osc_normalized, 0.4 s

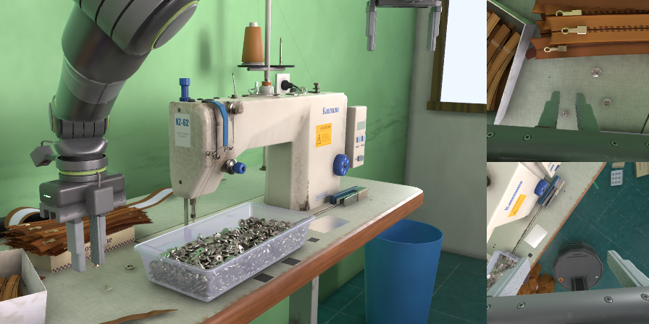R 597 55 353, 0 0 -100, 0 -100 0, 110. L 300 606 34, 0 0 -100, 77 -63 0, 22. Camera -370 419 313, 98 -5 -20, -5 -100 1

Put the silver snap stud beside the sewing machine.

[0.000, 0.000, 0.000, 0.000, 0.000, 0.000, -1.00, 0.215, -0.045, -0.035, 0.002, 0.003, 0.196, 0.60]
